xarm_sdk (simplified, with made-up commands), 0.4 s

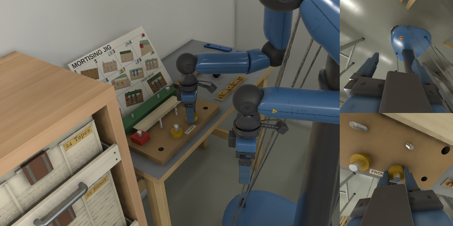R 356 -102 850, 0 0 -100, 9 -100 0, 42. L 139 216 925, 0 0 -100, 0 -100 0, 94. Base. Camera 126 881 1596, 25 -77 -58, -97 -23 -11
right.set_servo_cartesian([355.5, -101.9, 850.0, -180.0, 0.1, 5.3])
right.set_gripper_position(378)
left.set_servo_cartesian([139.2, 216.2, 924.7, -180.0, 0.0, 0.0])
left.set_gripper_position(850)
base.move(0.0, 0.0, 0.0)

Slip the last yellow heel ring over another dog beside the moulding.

right.set_servo_cartesian([355.6, -101.9, 841.8, -180.0, 0.1, 5.3])
right.set_gripper_position(486)
left.set_servo_cartesian([139.1, 216.3, 924.7, -180.0, 0.0, 0.0])
base.move(0.0, -0.1, 0.0)
